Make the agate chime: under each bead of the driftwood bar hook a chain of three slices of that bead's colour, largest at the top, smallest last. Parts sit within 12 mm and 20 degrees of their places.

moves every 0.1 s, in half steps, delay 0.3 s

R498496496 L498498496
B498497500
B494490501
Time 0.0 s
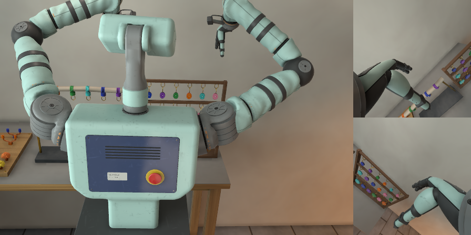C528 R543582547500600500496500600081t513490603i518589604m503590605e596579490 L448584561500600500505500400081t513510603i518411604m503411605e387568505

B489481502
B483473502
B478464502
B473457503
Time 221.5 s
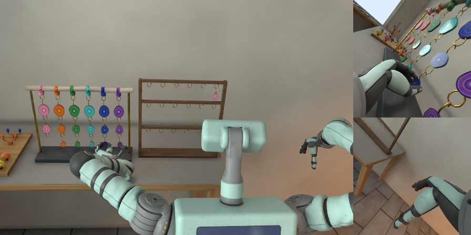C528 R631669506500600500492500600081t513490603i518589604m503590605e662633415 L428707572492500600600500508017t513477605i519448606m503448605e429667478

L501496497e489550483
Li498512496e491550482
Lt502488497i498509497m500503499e495546485
Lt501496499i500503499m500501499
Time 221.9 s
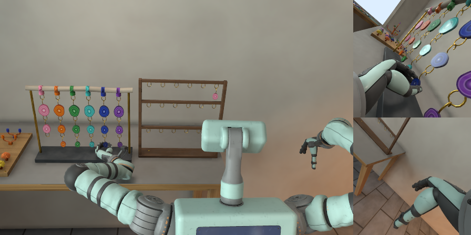C528 R631669506500600500492500600081t513490603i518589604m503590605e662633415 L428707572492500600600500508017t513477605i519448606m503448605e425677473

L501496497t500501500i501500500m500499500
L501496497i501499500m500498500
Lt500501500i500498500m500498500
Lt500502500i500498500m500497500
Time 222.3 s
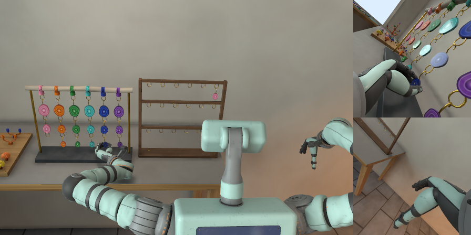C528 R631669506500600500492500600081t513490603i518589604m503590605e662633415 L427707572492500600600500508018t514478605i518447606m503448605e424685470

Lt500505499i500494499m500495500
Lt499503499m500495500
Lt499501500i499496500
Lt499499500
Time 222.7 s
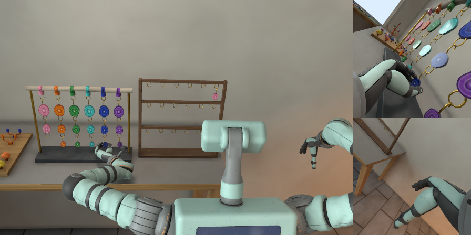C528 R631669506500600500492500600081t513490603i518589604m503590605e662633415 L427707572492500600600500508023t513480605i519445606m503445605e424685470

Li499500500
L500496496t500499500
L501496493
L502496490
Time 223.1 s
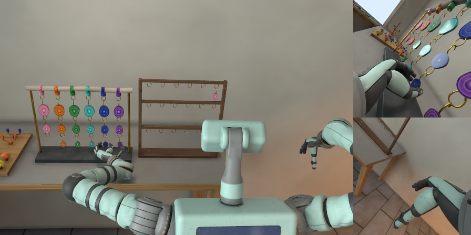C528 R631669506500600500492500600081t513490603i518589604m503590605e662633415 L428707572492500600600500508029t513482604i518440606m503441605e424685470

L500496487
L500498482
L502496477
L508492471
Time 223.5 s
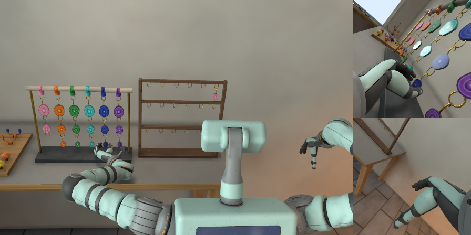C528 R631669506500600500492500600081t513490603i518589604m503590605e662633415 L428707571492500600600500508028t513481604i518441605m503441605e423685469

L517490471
L532482475
L549472482
L570460492499500503500
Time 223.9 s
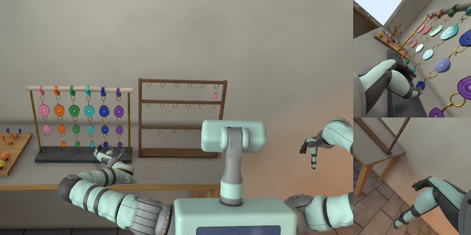C528 R631669506500600500492500600081t513490603i518589604m503590605e662633415 L429707565492500600600500508028t513481604i518441605m503441605e422684466

L584452499
L590450502
L591450504
L589450505
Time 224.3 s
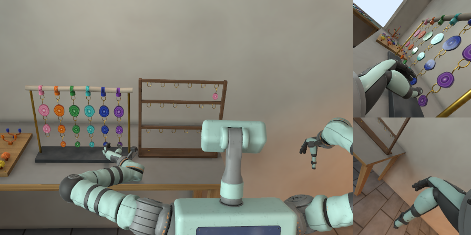C528 R631669506500600500492500600081t513490603i518589604m503590605e662633415 L442700563492501600600501508028t513481604i518440605m503441605e422684467

L589450505
L589450503501502502500
L587450504
L588450506501500502500
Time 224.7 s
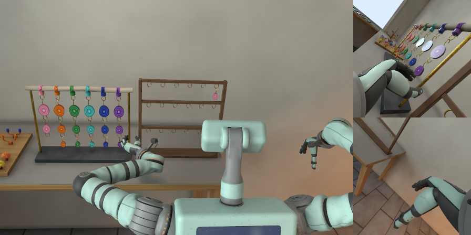C528 R631669506500600500492500600081t513490603i518589604m503590605e662633415 L462690564492501600600501508028t513481604i518440605m503441605e430689478

L589450505
L589450503
L589450503
L589450503501502502500
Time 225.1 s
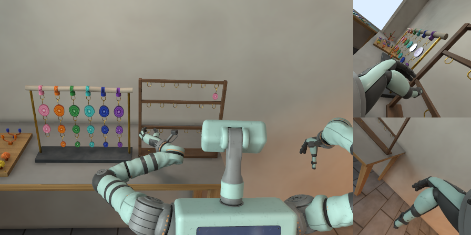C528 R631669506500600500492500600081t513490603i518589604m503590605e662633415 L482679565492501600600502508028t513481604i518440605m503441605e444694490

L589450503
L587450504
L587450504503500501500
L589450503
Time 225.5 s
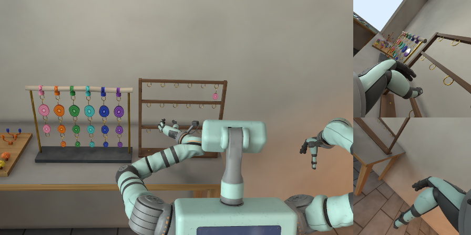C528 R631669506500600500492500600081t513490603i518589604m503590605e662633415 L502669567493501600600503507028t513481604i518440605m503441605e463696500

L586450502501502502500
L586450502
L584450503
L580454508
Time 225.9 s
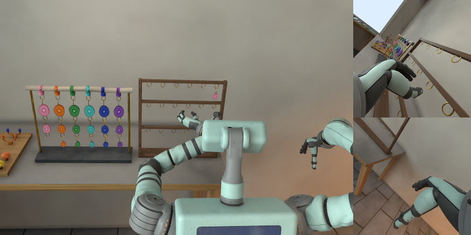C528 R631669506500600500492500600081t513490603i518589604m503590605e662633415 L522658569492500600600503508028t513481604i518440605m503441605e484691506

L571458512501502502500
L554466516
L537474517
L520482519
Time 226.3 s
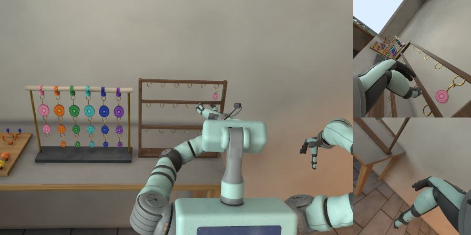C528 R631669506500600500492500600081t513490603i518589604m503590605e662633415 L541648571492500600600504508028t513481604i518440605m503441605e503679506

L508490521
L499494521
L495496518
L495496516
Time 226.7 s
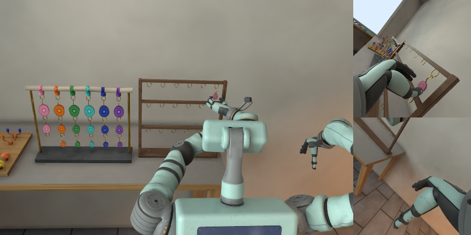C528 R631669506500600500492500600081t513490603i518589604m503590605e662633415 L549644575493500600600505507028t513481604i518440605m503441605e513668504

L495498513
L495496509500500500500
L495496504
hold
